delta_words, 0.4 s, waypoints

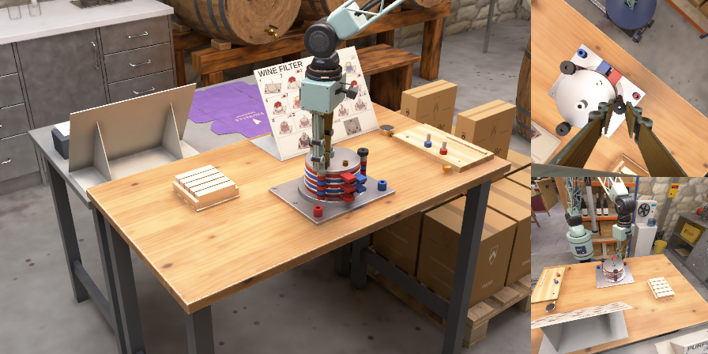R 134 772 1480, 0 100 0, -43 0 -90, 29. Camera 899, -1 48 88, 100 2 0

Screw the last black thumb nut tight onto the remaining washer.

R right 2 up 1 near 1 cw 37 close 9
